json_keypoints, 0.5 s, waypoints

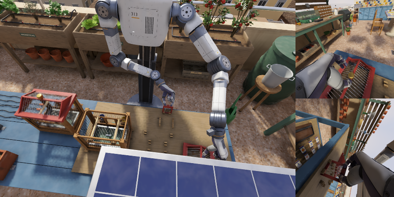R 365 215 87, 90 3 -43, -4 100 0, 14, tips 15 26 125, 15 68 126, 6 43 75, -10 40 66, -21 39 60. L 714 436 147, 36 -34 -87, -68 -73 0, 43, tips 15 -18 125, 24 -76 125, 6 -76 126, -10 -40 66, -21 -40 59. Base. Camera 939 132 923, -59 -6 -81, -14 99 3
{"right": {"points": [256.6, 211.3, 139.2, 365.4, 198.1, 87.5, 364.1, 232.3, 87.5], "thumb": [14.8, 26.3, 124.8], "index": [15.0, 68.0, 125.8], "middle": [6.3, 43.0, 74.6], "ring": [-9.7, 40.3, 65.8], "little": [-21.4, 39.1, 59.7]}, "left": {"points": [670.7, 476.9, 250.9, 692.6, 412.7, 147.0, 735.8, 458.9, 146.8], "thumb": [14.7, -17.9, 124.5], "index": [23.9, -76.2, 125.2], "middle": [6.2, -76.2, 125.5], "ring": [-9.6, -40.3, 65.9], "little": [-21.0, -39.6, 59.3]}, "base": [0.0, 0.0, 0.000]}

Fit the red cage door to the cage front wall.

{"right": {"points": [260.0, 211.5, 137.2, 368.5, 205.5, 85.4, 367.8, 225.5, 85.4], "thumb": [15.3, 35.7, 123.9], "index": [16.2, 55.7, 125.1], "middle": [6.2, 43.1, 74.8], "ring": [-9.8, 39.7, 65.7], "little": [-21.1, 39.1, 60.4]}, "left": {"points": [670.1, 477.0, 251.7, 692.0, 412.8, 147.8, 735.3, 459.1, 147.6], "thumb": [14.8, -17.7, 124.5], "little": [-21.5, -39.5, 58.9]}, "base": [0.1, 0.2, 0.000]}
